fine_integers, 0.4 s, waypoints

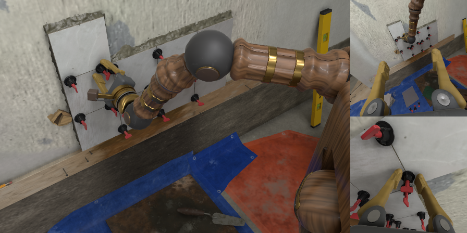R 671 -405 727, 70 -71 0, -45 -44 78, 32. L 378 101 794, 40 -92 -7, -92 -39 -7, 100. Camera 303 345 1373, 15 -68 -72, -98 -20 0
67092,-40531,72750,16903,860,11272,3158,37845,10098,79446,15398,-10955,15089,10000

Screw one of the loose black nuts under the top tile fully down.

67289,-40478,72344,15498,5044,7217,3158,37788,10067,79500,15394,-10954,15100,10000
